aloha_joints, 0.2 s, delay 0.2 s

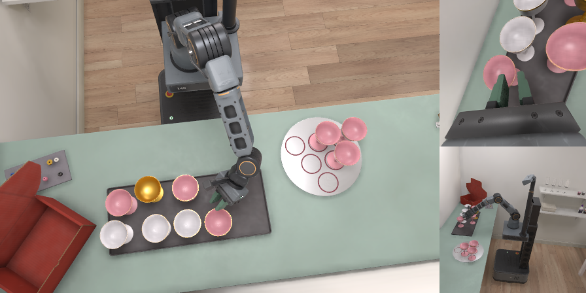R joints -16 40 87 117 -48 123, 652 47 153, 51 -53 -68, -83 -51 -22, 20. Torso joints 472. Base. Camera 741 37 1165, -26 3 -96, 11 99 0
[-0.288, 0.694, 1.523, 2.049, -0.831, 2.146, 0.21, 0.472, 0.000, 0.000, 0.000]

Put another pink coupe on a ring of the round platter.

[-0.234, 0.789, 1.455, 2.001, -0.780, 2.165, 0.21, 0.472, 0.000, 0.000, 0.000]
